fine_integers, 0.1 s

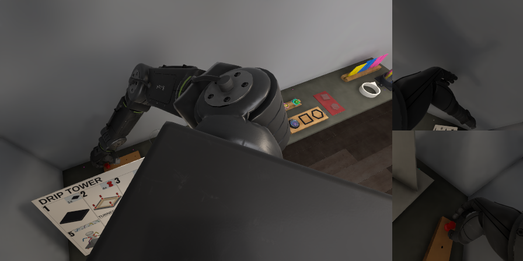R 538 -197 51, 0 0 -100, 83 56 0, 25, tips 13 21 104, 20 58 105, 5 59 105, -8 33 55, -18 32 49. L 470 53 661, 71 -27 -64, -20 -96 19, 81, tips 13 10 103, 18 -89 104, 3 -90 105, -11 -90 102, -24 -88 86. Base. Head -69 59. Camera 79 -64 813, 18 -48 -86, -93 -36 0
53834,-19683,5123,-14662,-27724,-30,2468,1260,2109,10404,2015,5815,10503,533,5860,10484,-785,3348,5491,-1754,3233,4950,46968,5292,66146,26337,-1562,11684,8060,1265,1031,10331,1773,-8901,10426,335,-8950,10525,-1054,-9013,10209,-2362,-8791,8572,0,0,0,-11983,10314

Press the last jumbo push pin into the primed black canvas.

53846,-19628,3893,-14658,-27735,-22,2461,1273,2003,10387,2018,5818,10501,533,5786,10482,-786,3350,5495,-1736,3234,4959,46935,5293,66160,26339,-1567,11690,8060,1265,1031,10331,1773,-8901,10427,335,-8950,10526,-1055,-9013,10209,-2362,-8791,8572,4,2,2,-11963,10313
